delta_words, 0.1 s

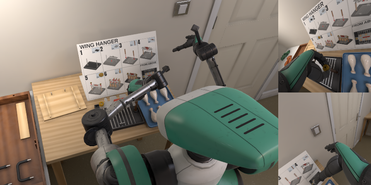R 266 827 1020, -61 64 47, 62 0 79, 96, tips 15 -12 123, 21 106 124, 4 106 125, -13 107 122, -28 104 102. L 72 1036 867, 1 100 1, 84 0 -54, 20, tips 14 -28 125, 24 -63 126, 6 -63 126, -10 -40 66, -21 -39 59. Base. Camera 1166, 6 76 65, 100 -8 0

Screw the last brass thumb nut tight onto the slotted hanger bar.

R right 0i500500500r500500500 L near 1 tipnear 1 ccw 2 close 16t501494498i500502499m500502498r500500499l500500500 B500500500
